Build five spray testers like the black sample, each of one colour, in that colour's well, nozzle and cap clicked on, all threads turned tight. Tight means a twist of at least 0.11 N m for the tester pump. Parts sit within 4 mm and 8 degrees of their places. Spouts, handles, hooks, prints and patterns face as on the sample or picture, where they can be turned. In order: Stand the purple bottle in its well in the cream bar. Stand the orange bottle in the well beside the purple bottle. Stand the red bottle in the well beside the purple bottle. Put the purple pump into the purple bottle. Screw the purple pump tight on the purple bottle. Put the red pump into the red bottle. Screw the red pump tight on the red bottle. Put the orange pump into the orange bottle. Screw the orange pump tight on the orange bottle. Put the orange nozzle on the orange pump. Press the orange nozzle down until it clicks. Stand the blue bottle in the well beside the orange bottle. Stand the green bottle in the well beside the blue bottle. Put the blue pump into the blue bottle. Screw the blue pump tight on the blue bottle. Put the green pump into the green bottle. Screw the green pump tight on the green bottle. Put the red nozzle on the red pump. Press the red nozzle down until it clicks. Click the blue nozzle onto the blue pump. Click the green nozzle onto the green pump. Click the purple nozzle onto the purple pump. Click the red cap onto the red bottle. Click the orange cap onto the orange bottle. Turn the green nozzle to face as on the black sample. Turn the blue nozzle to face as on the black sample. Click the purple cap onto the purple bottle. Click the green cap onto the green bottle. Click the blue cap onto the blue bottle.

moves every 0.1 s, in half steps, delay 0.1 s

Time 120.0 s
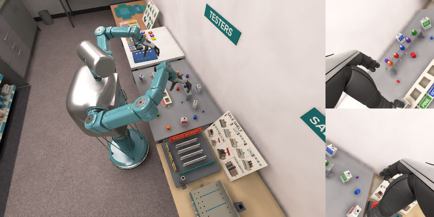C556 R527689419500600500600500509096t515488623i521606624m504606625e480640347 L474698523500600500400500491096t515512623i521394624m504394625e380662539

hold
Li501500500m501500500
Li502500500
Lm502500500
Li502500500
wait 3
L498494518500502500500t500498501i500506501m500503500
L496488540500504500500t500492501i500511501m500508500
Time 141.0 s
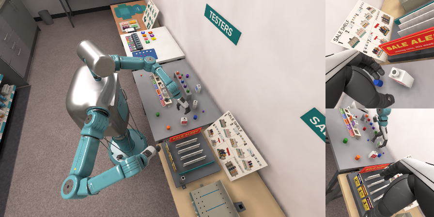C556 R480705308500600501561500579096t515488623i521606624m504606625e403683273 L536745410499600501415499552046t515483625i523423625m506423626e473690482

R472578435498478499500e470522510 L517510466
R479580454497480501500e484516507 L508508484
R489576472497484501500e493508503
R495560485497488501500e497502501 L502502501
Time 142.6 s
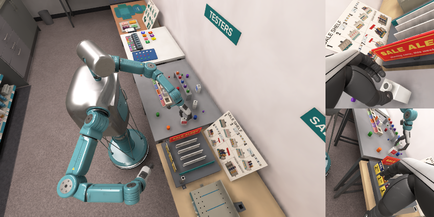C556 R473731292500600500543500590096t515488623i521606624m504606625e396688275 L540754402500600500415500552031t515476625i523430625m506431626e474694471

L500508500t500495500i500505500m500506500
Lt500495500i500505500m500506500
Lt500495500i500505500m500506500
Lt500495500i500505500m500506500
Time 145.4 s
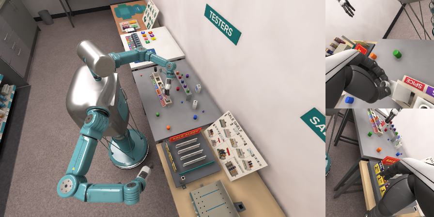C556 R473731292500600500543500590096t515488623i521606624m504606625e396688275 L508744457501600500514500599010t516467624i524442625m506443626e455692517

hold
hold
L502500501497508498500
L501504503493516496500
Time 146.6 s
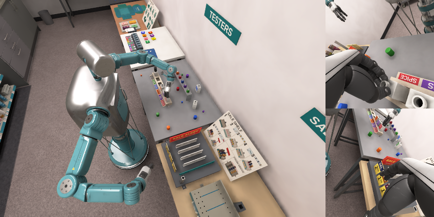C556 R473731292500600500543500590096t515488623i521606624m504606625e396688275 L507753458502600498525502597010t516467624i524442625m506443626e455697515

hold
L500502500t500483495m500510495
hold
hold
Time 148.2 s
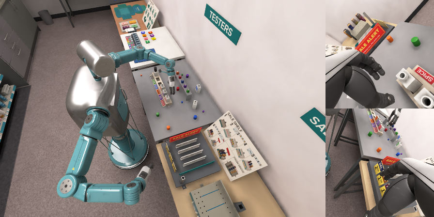C556 R473731292500600500543500590096t515488623i521606624m504606625e396688275 L517743464502600500472501596049t516485624i524422625m506421625e450691522

L567492547499432502500
L570494546499432502500
L570498546500430500500
L567500544500432500500e521486485
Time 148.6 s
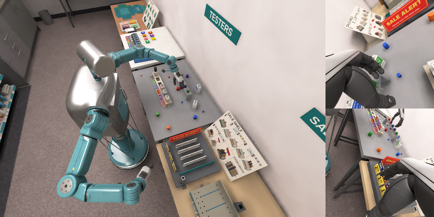C556 R473731292500600500543500590096t515488623i521606624m504606625e396688275 L532741474501600500429501571053t515487625i524420625m506419625e451689522

L562502541500438500500e523486482
L553504536500446500500
L538510526500460500500
L525512516500472500500
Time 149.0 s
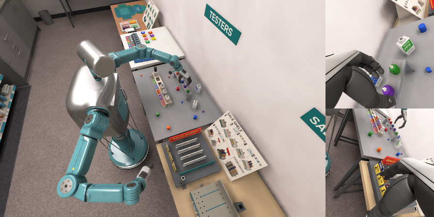C556 R473731292500600500543500590096t515488623i521606624m504606625e396688275 L545742483500600499405500532053t515487625i524419625m506419625e456686518

L512508507502484501500
L503504502
hold
hold
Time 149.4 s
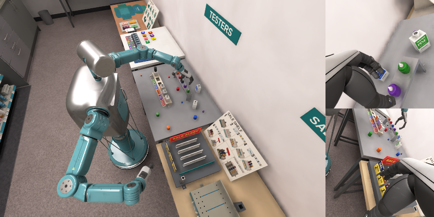C556 R473731292500600500543500590096t515488623i521606624m504606625e396688275 L549743485500600500402500519053t515487625i524419625m506419625e458687516

L498512499501502498500t500495500i500503500m500503500
L498524499t500493500i500505500m500505500
L500534500t500493500m500505500
L500536500t500495500i500505500m500505500
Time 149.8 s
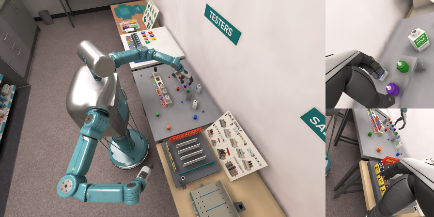C556 R473731292500600500543500590096t515488623i521606624m504606625e396688275 L548745485500600500402500520049t516485625i524421625m506421625e457688516

L500532500t499496500i500505500m500505500
L500526500t499496500i500505500m500505500
L500516500t500496500i500505500m500505500
L500510500t500495500i500505500m500505500
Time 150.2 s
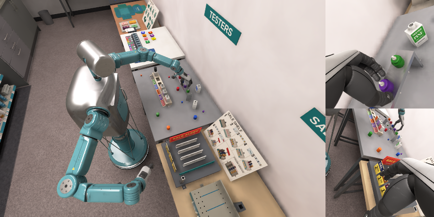C556 R473731292500600500543500590096t515488623i521606624m504606625e396688275 L548752486500600500402500520035t515478625i524428625m506428625e458691514

L500506500t500495500i500505500m500505500
Lt500495500i500505500m500505500
Lt500495500i500505500m500505500
Lt500499500i500505500m500505500
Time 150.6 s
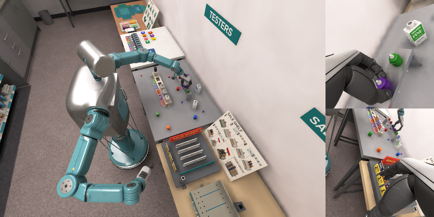C556 R473731292500600500543500590096t515488623i521606624m504606625e396688275 L548754485500600500402500520024t515473625i524434625m506434625e458692514

Lt500495498i500501499m500502499
Lt501488497i499503499m500504498
Lt502481494i499505498m500506497
Li499508498m500507497
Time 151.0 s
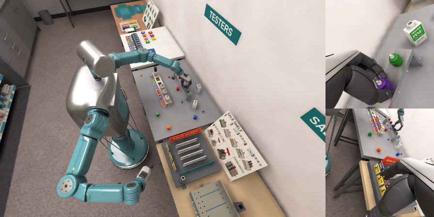C556 R473731292500600500543500590096t515488623i521606624m504606625e396688275 L548754485500600500402500520022t515472624i524435625m506436625e458692514

L500496500t501489497i499506499m500505498
L500480500i499506498
L500460500
L500438500
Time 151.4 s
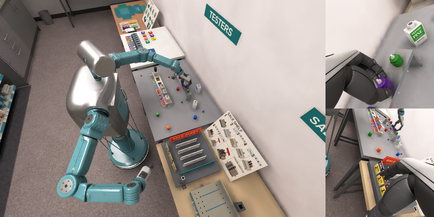C556 R473731292500600500543500590096t515488623i521606624m504606625e396688275 L548752486500600500402500520020t516470624i524435626m506436625e457691514

L500422500e499460513
L497410498500490500500e499454513
L486408496499478502500e492456516
L459422491499464502500e481462526
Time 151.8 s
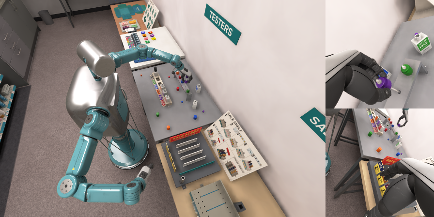C556 R473731292500600500543500590096t515488623i521606624m504606625e396688275 L548737485501600500401501517020t515470624i524435625m506436625e457684517

L431444485500452500500
L413466481500446500500t501487496i499507498m500506497
L405482478500442500500t501485496i498508498m500507497
L403494474500440500500i498509498
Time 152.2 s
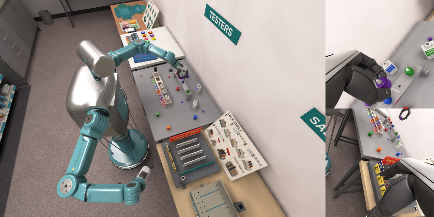C556 R473731292500600500543500590096t515488623i521606624m504606625e396688275 L535724483501600500401501485020t515470624i524435625m506436625e452678523

L403502474499440502500t501485495m500507497
L403512477499440502500e508506491
L406522477501440503500e518510483
L421536479501446503500e524514477
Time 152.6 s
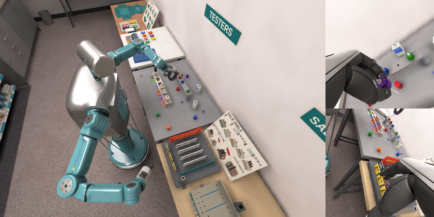C556 R473731292500600500543500590096t515488623i521606624m504606625e396688275 L515723478502600500417501444020t515470624i524435625m506436625e451678524

L441546484501454503500e525510475
R500500500 L466546490501464503500e523498479
L486536496501474503500t501487497i499507498m500506498e518496483
L497522498499486502500t500489497i499506498m500505498e509500489
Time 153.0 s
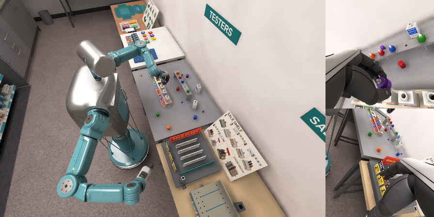C556 R473731292500600500543500590096t515488623i521606624m504606625e396688275 L502731474501600500441501420020t515470624i524435625m506436625e455680520

Lt500490497e502500497
L500502500
hold
L500502500
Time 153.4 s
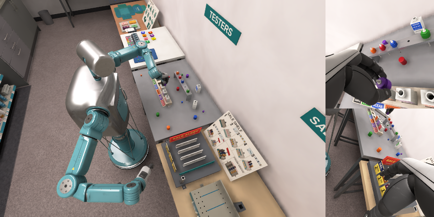C556 R473731292500600500543500590096t515488623i521606624m504606625e396688275 L501734474501600500446500416020t515471624i524435625m506436625e456680518

L500514500502500501500e505494496
L500528500504500500500e510492492
L501538498e507504493
L500544500e502514497
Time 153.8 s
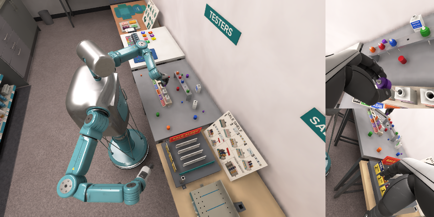C556 R473731292500600500543500590096t515488623i521606624m504606625e396688275 L501737474501600502446502416021t515471624i524435625m506436625e457679518

L500546500
L500544500
L500536500
L498528499
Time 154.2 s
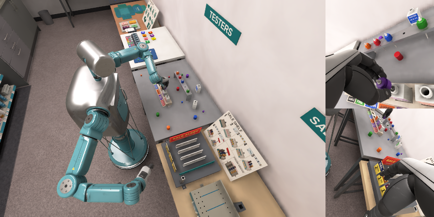C556 R473731292500600500543500590096t515488623i521606624m504606625e396688275 L502747474501600502446502416021t515471624i524435625m506436625e458683516

L500520500
L500514500
L500508500
L500504500
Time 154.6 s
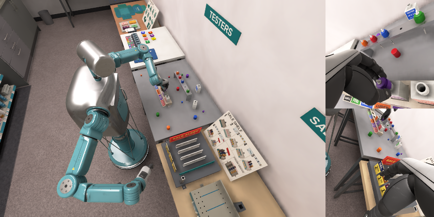C556 R473731292500600500543500590096t515488623i521606624m504606625e396688275 L501751474501600502446502416021t515471624i524435625m506436625e458685516

hold
hold
L500502500500516500500
L500502500500538500500
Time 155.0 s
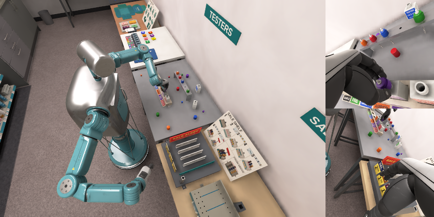C556 R473731292500600500543500590096t515488623i521606624m504606625e396688275 L502752474501600502446502416021t515471624i524436625m506436625e458686516

L499500502500570500500e459476547
L499500502499598502500
L499502502497610501500t502487497
L499502502497614501500t502485496i499507498m500506498e422468560
